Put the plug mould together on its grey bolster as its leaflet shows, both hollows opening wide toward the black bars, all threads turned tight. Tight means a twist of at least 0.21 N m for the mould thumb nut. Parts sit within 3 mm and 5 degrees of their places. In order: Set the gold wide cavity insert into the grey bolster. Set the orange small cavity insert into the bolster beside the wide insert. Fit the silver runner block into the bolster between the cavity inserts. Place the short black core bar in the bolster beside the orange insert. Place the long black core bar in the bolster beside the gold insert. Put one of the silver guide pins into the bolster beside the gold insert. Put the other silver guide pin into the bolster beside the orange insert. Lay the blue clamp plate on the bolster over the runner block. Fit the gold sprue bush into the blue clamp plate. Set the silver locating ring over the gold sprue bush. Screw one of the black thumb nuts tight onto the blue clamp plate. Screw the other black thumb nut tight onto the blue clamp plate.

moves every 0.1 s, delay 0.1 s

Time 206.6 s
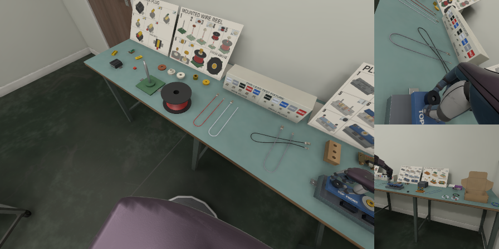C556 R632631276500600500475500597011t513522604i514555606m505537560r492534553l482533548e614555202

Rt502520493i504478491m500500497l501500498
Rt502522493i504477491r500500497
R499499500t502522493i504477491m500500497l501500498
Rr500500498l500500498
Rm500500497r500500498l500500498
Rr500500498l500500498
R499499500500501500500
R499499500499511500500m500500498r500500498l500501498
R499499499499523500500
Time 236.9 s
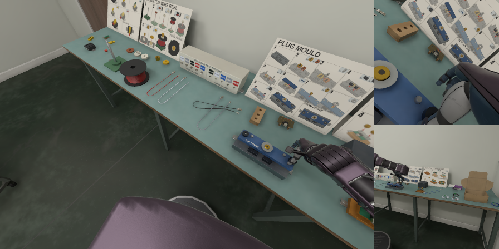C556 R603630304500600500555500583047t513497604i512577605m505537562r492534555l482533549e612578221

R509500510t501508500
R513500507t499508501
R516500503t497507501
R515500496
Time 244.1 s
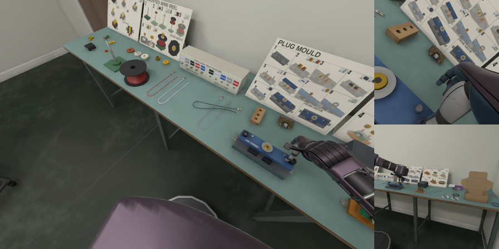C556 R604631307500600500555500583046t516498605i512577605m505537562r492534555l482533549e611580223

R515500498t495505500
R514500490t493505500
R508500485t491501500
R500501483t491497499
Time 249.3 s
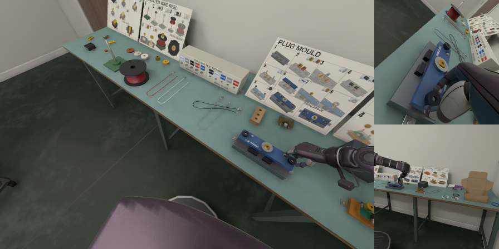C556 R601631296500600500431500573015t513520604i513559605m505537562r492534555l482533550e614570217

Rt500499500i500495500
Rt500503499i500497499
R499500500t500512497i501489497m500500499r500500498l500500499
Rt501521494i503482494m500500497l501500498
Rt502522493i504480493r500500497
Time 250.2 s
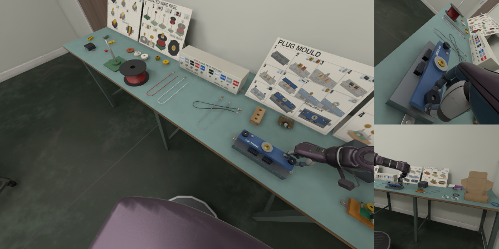C556 R601631296500600500431500573011t512523604i516555605m505537557r492534551l482533546e614570217

R498499500500502500500
R499500500500516500500t505522492m500500498r500500498l500501498
R500500500500532500500
R499499500500527500500m500501498r500501498
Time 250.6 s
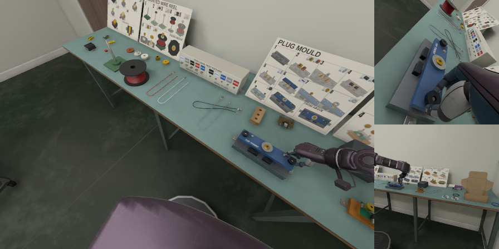C556 R601631296500600500449500586011t511523604i513555605m506537555r492534549l482534544e614568214

R499499500500512500500
R500499501500503500500
Rr500501499l500501499
hold
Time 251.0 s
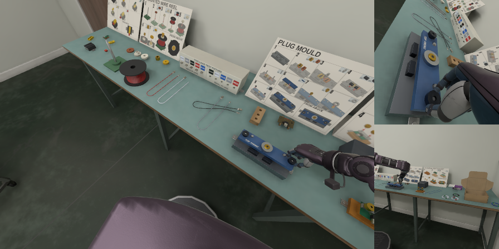C556 R601631296500600500459500591011t511523604i512555605m506538553r492535548l482534544e614568213

R499500500500507500500
R499500500500522500500
R499500500500531500500
R499499500500523500500t507522493r499501499
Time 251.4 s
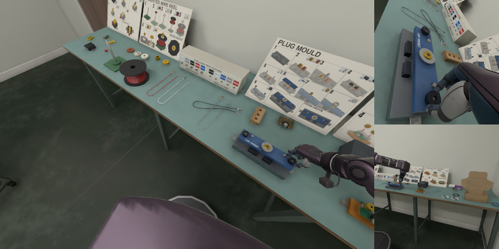C556 R601631296500600500482500598011t509523604i513555605m506538553r492535547l482535543e614567211

R500499500
Rt510522493
hold
R500499500500501500500
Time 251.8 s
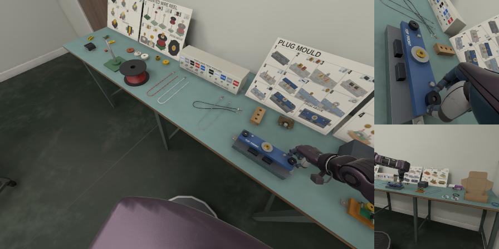C556 R601631296500600500490500599011t509523604i513555605m506538553r491536547l482535543e614567210

R499500500500512500500e498506496
R499500499500530500500t510522492i503480493
R499499499500531500500
R500499500500518499500
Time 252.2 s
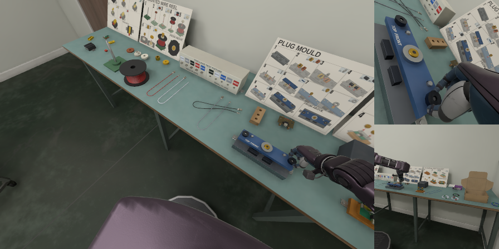C556 R601631296500600500518500598011t508523604i513556605m506538553r491536547l482535543e613570209

Rt513522492
hold
hold
R499500499500519500500
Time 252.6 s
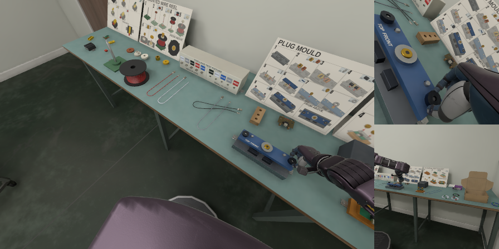C556 R601631296500600500523500597011t509523604i512556605m506538553r491536547l482535543e613571210

R499499499500534500500
R499499499500528500500t513522492
R499499499500513500500
hold
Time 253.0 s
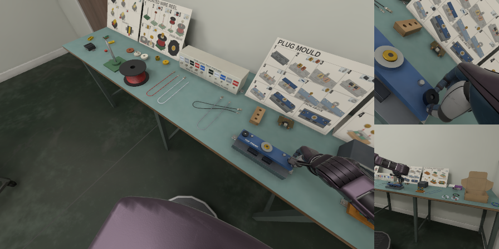C556 R601631296500600500554500584010t511524604i512555605m506538553r491536547l482535543e611576213

hold
R495499502500498500500t508516495i502485495
R495499502500495500500t503505499i501495499
R495500501500481501500t500499500i500501500
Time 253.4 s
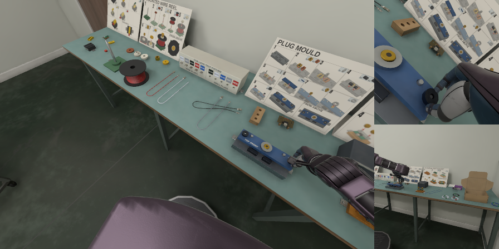C556 R601631296501600500552499585011t511523604i512556605m506538553r491536547l482535543e611576212

R495500501499467501500t500497500i500503500
R496500501499462500500t501495500i500504500
R498499501500462500500t502492500i501505499m500499504r500499503l501498502
R500499500500464500500m500498506l500499502
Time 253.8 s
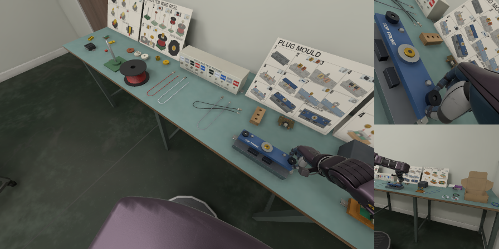C556 R601631296500600499505501600018t511518604i512561605m506537554r491536547l482535543e614570210

R500499500501467500500t501497500i500503500m500499506r500498506l500499505
R499499500501479500500m500500505r500500504l500499504
R499499501500491500500r500500503l500500502
Rm500501502r500500502l500500501
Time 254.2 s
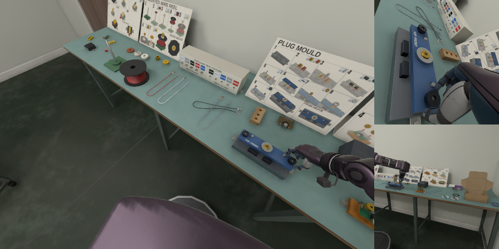C556 R601631296500600500474500597022t512515604i512564605m506536561r491535553l482533548e614568211

R499500500500500500500l501500501
Rm500500501r500500502
Rl501500501
Rr500500501l500500501
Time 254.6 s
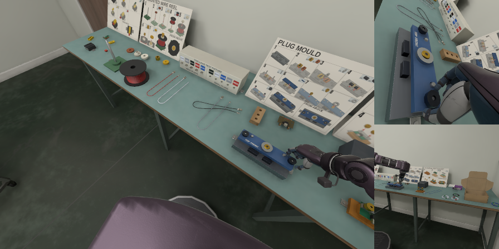C556 R601631296500600500474500597023t512515604i512564605m506537562r491534555l482533549e614568211

hold
Rt501504501i500495500
hold
Rt500504500i500495500
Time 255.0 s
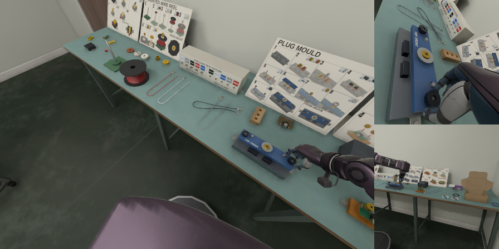C556 R601631296500600500474500597018t513518605i512561605m506536562r491534555l482533550e614568211

Rt500505500i500495500
Rt500505500i500495500
Rt500504500i500499500
Rt500504499i501495499
Rt501512496i502486496m500500498r500500498l501500499
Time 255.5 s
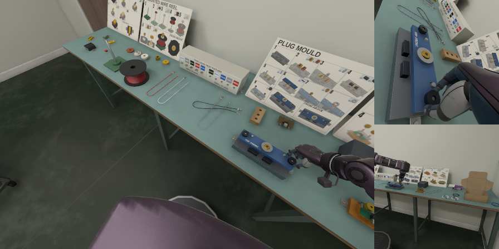C556 R601631296500600500474500597013t513521605i512558606m506536562r491534555l482533550e614568211

Rt502520493i503479492m500500497l501500498
Rt502521493i504477492r500500498
Rt502521493m500500497r500500498l500500498
Rt501521493r500500498l500500498
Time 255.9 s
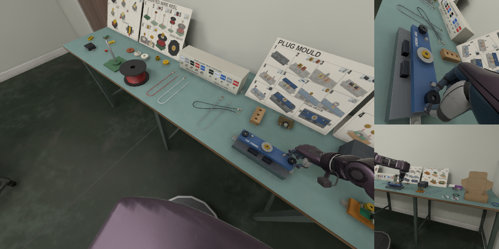C556 R601631296500600500475500597011t514522604i515556605m506537559r491534553l482533548e614568211

Rm500500497r500500498
Rr500500498l501501498
R498499500500501500500
R498500499499515500500t502521493m500500498r500500498l500500498e498505495
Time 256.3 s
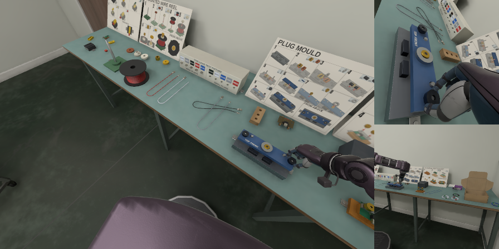C556 R601631296500600500475500597011t513522604i516556605m506537556r492534551l483534545e614568211

R498500499499531500500
R498499499500528500500m500500498r500501498l500500498
R499499500501514500500t506521493m500501498r500501498l500501499
Rt509521493
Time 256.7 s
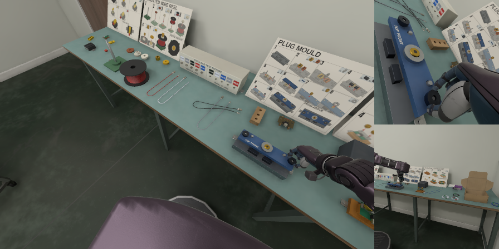C556 R601631296500600500507500600010t508523604i517555605m506537554r492535548l482534543e613570209

R499499500
Rt511521493r500501499
R499500500500507500500
R498500499499524500500
R499499500500532500500t511522492
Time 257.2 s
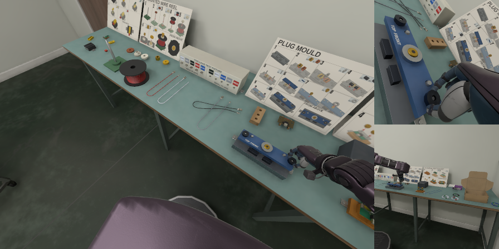C556 R601631296500600500514500599010t509523604i517555605m506538553r492536547l482535543e613572209

R500499500501522499500
Rt514521492i499479491
hold
hold
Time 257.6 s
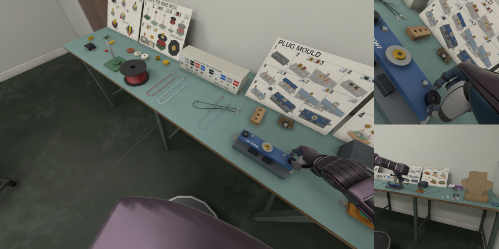C556 R601631296500600501539499592010t509523604i516555605m506538553r492536547l482535543e612575210

R499499500499510500500t515522492i501479492
R499499499500518500500
R499499499500514500500
hold
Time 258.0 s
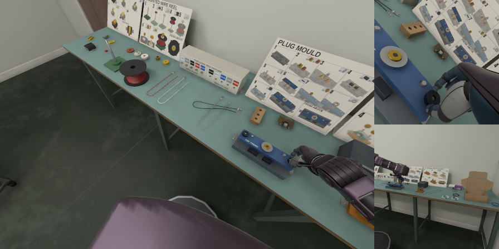C556 R601631296500600501552499586011t510523604i517555605m506538553r492536547l482535543e611578212

hold
R498499500500500500500t511517495i499482493
R498500500500496500500t503506499i499494499
R498500500500483500500t500499500i501501500
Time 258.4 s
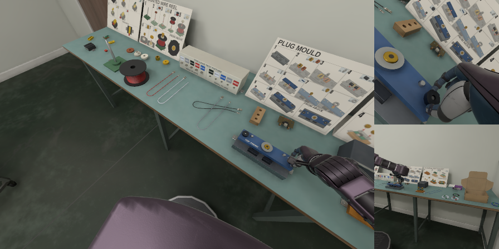C556 R601631296500600500552500585011t510523604i516555605m506538553r492536547l482535543e611577212

R499500499500469500500t500497500i501503500
R499500499500462500500t500495500i501505500
R499499500500463500500t502492500i499507500m500499504r500500503l500500501
R499499501500464500500t502495500i497507499m500499506r500499503l500499504
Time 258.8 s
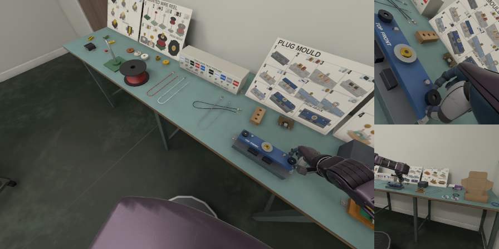C556 R601631296500600500512500599018t510519604i517560606m506538553r492536547l482535543e613571209

R500499501500467500500i496502499m500499506r500498506
R500499501501479500500m500500505l500499502
R499499501501491500500t501500500i498499500r500500503l500500501
Rm500500502r500500502l500500501
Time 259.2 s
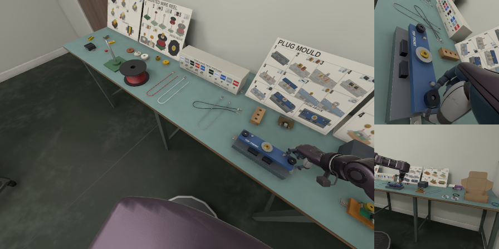C556 R601631296500600500475499597022t512515604i513564605m506536560r492534553l482533547e614569210

Rr500500502
Rl500500501
Rt500504500i500496500m500500501l501499502
hold
Rt500504500i500496500
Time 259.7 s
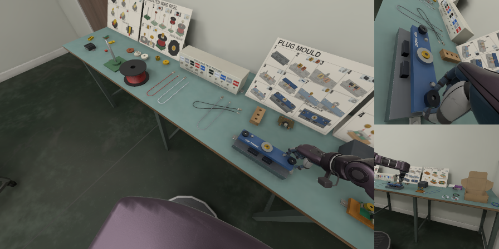C556 R601631296500600500474500597018t512518604i513561605m506536562r492534555l482533549e614569210

Rt500503500i500496500l500500501
Rt500503500i500496500
Rt500503500i500496500
Rt501500500i500499500
Rt501508498i501491498m500500499r500500499l500500499
Rt501516496i502483495m500500497r500500497l501500498
Rt502521493i504479492
Rm500500497l501500498
Rt502521493i503479492m500500497r500500498l501500498
